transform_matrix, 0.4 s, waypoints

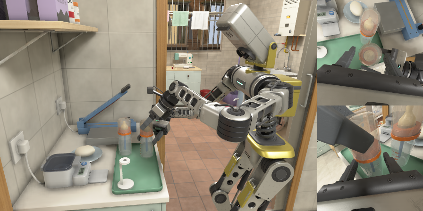R 538 118 84, 47 82 -32, 86 -50 0, 69. L 536 122 164, 60 -22 -77, -33 -94 0, 76. Camera 484 999 529, 0 -95 -31, -100 -1 1
right matrix: 0.167 0.864 0.475 0.538 0.279 -0.503 0.818 0.118 0.946 -0.004 -0.325 0.084; gripper: 0.069
left matrix: 0.725 -0.334 0.603 0.536 -0.255 -0.942 -0.217 0.122 0.640 0.003 -0.768 0.164; gripper: 0.076

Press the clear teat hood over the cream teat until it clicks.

right matrix: 0.168 0.864 0.474 0.531 0.280 -0.503 0.818 0.106 0.945 -0.005 -0.326 0.089
left matrix: 0.726 -0.342 0.596 0.490 -0.261 -0.940 -0.220 0.139 0.636 0.004 -0.772 0.225
